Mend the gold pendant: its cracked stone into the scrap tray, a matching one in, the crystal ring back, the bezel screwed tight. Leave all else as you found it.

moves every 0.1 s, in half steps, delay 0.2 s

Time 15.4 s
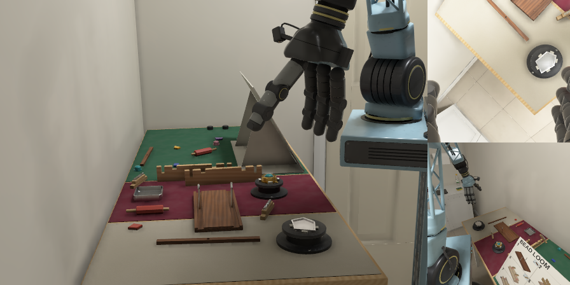C515 R535549470467594503572523566152t500408676i530590678m500590678r470590678e597431563

hold
B495500500
B484500500
B468500500
B454500501
B445500501
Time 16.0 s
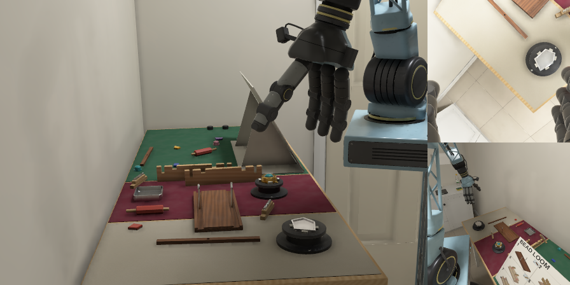C515 R538549469468595503572523566152t500408676i530590678m500590678r470590678e600431562

B441500500
B443500500
B449500500
R498500501 B460500501
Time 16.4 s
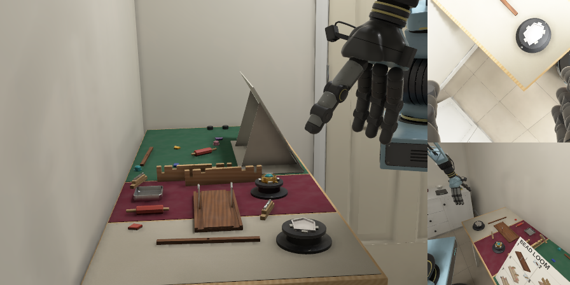C515 R560549461467594503572523566152t500408676i530590678m500590678r470590678e619431555

B475500500
hold
hold
hold
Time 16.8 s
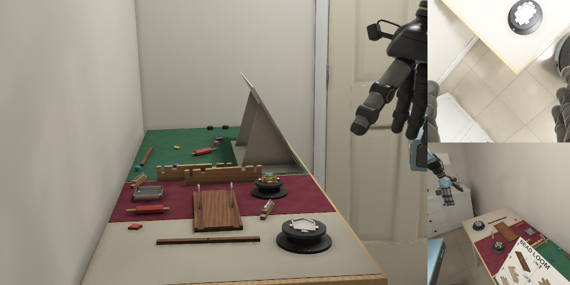C515 R574549456467594503571523566152t500408676i530590678m500590678r470590678e635431549

hold
hold
hold
hold
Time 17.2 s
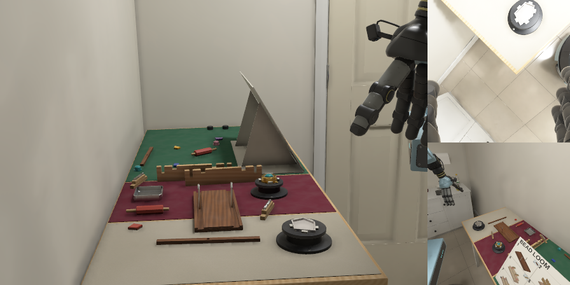C515 R574549456467594503572523566152t500408676i530590678m500590678r470590678e636431549

hold
Ri500501499r500501499
Ri500509496r500509496
Ri500517491r500517491
Ri500527485r500527485
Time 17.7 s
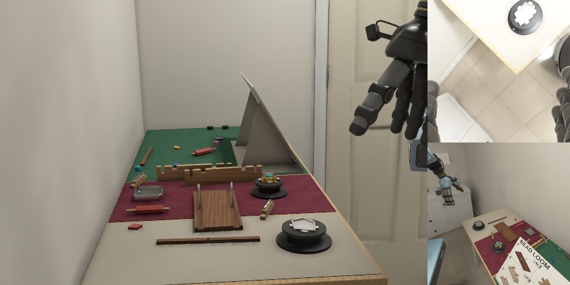C515 R573549456467594503572523566152t500408676i530591678m500590678r470591678e636431549

Ri500521487r500521487
Ri500516489r500516489
Ri500509492r500509492
hold
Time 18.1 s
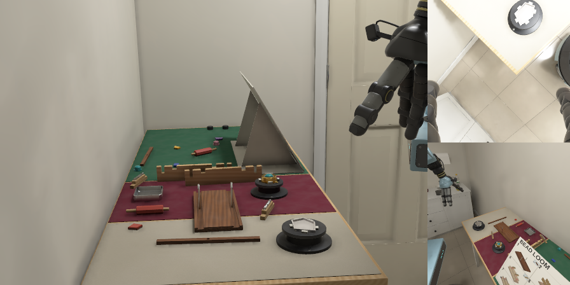C515 R573549456467594503572523566152t500407676i530617663m500590678r470617663e636431549

hold
R496504511493510501500t500503500m500498500
R493508525486520502500t500506500m500494500
R487512540477532501500t500509500m500491500
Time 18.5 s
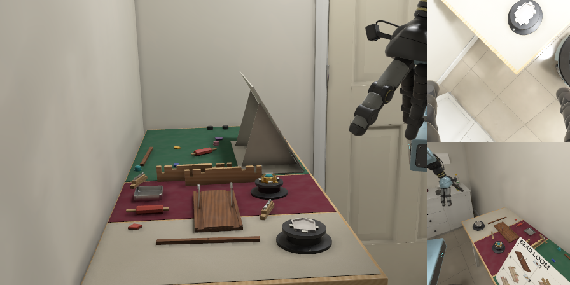C515 R573549456467594503572523566152t500407676i530624657m500590678r470624657e636431549

R484516551472540501500t500510500m500490500
R480520560466548500500t500510499m500490499
R480522565463552497500t500509499m500490499
R478522567462556496500t500507500m500490500
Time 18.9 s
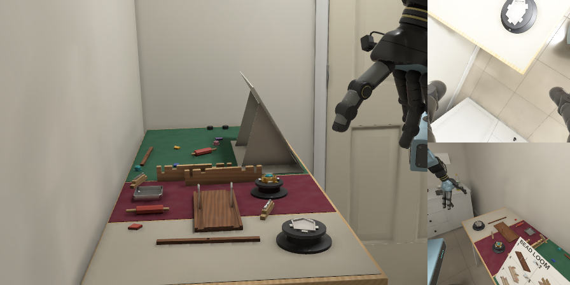C515 R570552464466594495585533541137t500418676i530624657m500579679r470624657e640429555

R477522568464556495500t500506500m500490500
R477522568464556492500t500506500m500489500
R477522568465556491500t500507500m500488500
R475524569467556489500t500508500m500488500
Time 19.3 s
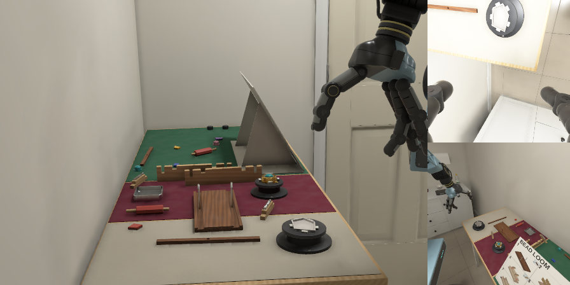C515 R566557478464592484593536495116t500427676i530624657m500566678r470624657e646426564

R477524568468556488500t500508500m500489500
R478524569468556485500t500509500m500489499
R477524571473558484500t500509500m500489494
R475524569474558483500t500509500m500488489
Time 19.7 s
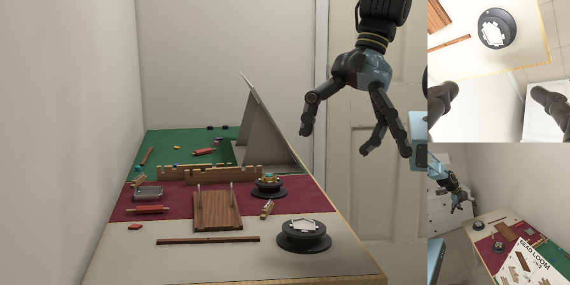C515 R561562492463590476584521450094t500435676i530624657m500552678r470624657e650425569

R475524569477558483500t500509500m500489485
R477524571479560482500t500509500m500491488
R475524569483562480500t500509498m500497493
R474526568486562481500t500510493m500498498
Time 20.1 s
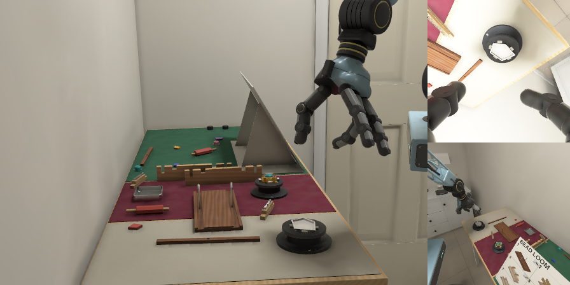C515 R556567506464590475557500418068t500445676i530624657m500536664r470624657e650425572

R474526568489562481500t500511487m500499499
R475524569489562481500t500511484
R475522569489562481500t500505491
R475524569490562479500t500502495
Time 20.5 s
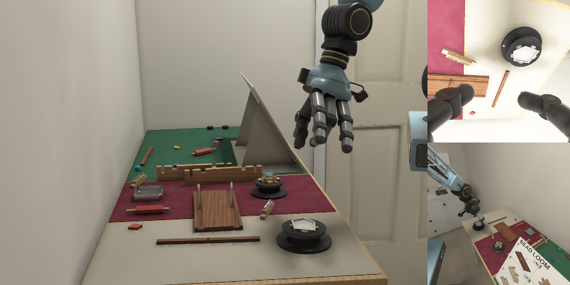C515 R551572520467592480514484402052t500458668i530624657m500533660r470624657e646426572

R474526568490564479500t500501497
R473524566491564481500t500502498
R476524566493564480500t500501502m500498500
R476524566493562480500t500502502i500497503m500494498r500497503e460510484
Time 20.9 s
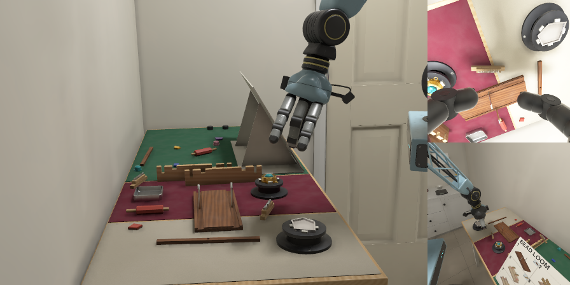C515 R546577534473595487466478409046t500463658i530624657m500533660r470624657e640427571

R474524568494562481500t500501500i500501500m500500501r500501500
R474522565496564480500t500502498i500499501m500498499r500499501
R476522566499564480500t500501499i500501499m500503501r500501499
R476524566500564479500
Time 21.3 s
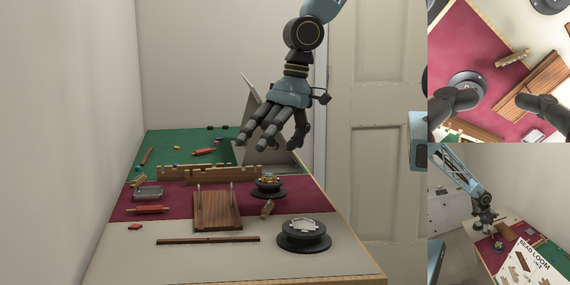C515 R541582548482598492427481435042t500465659i530624657m500530660r470624657e631429569

R476524564501562480500
R476522558502556485500
R480520550504548489500
R486514539505536490500
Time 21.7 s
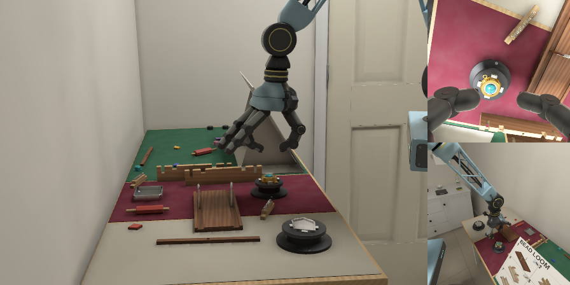C515 R536587562494600497403493475043t500465658i530624657m500532660r470624657e620432566

R490508528503526492500
R496504514502514496500
R500502506
hold
